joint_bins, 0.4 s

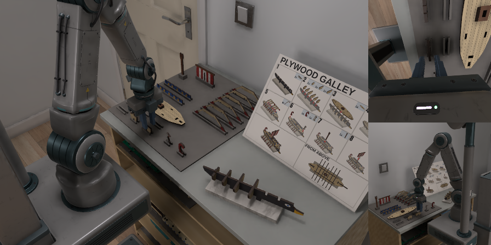R joints -16 16 5 140 -3 24 116, 358 114 56, 0 1 -100, 100 -4 0, 22. Torso joints 528. Base. Camera -158 -674 840, 50 58 -65, 73 -68 -5

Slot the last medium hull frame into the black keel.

123 139 124 130 124 114 133 51 128 128 128 128
